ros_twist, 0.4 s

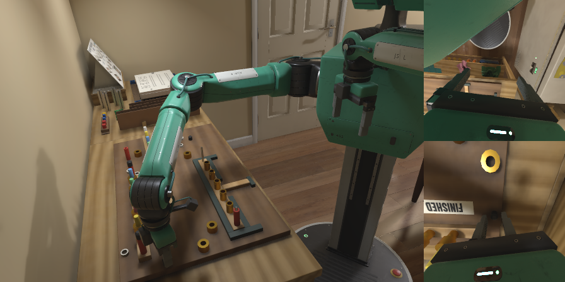R 726 -334 51, 1 0 -100, 41 91 1, 33. L 247 -37 294, -1 0 -100, 67 74 -1, 110. Base. Camera 1042 103 678, -68 -54 -50, -58 81 -8

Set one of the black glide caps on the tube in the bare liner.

right_twist: {linear: {x: 0.001, y: 0.002, z: -0.024}, angular: {x: 0.00, y: 0.01, z: 0.00}}
right_gripper: {position: 0.013}
left_twist: {linear: {x: 0.000, y: 0.000, z: 0.000}, angular: {x: 0.00, y: 0.00, z: 0.00}}
left_gripper: {position: 0.110}
cmd_vel: {linear: {x: 0.000, y: 0.000}, angular: {z: 0.000}}
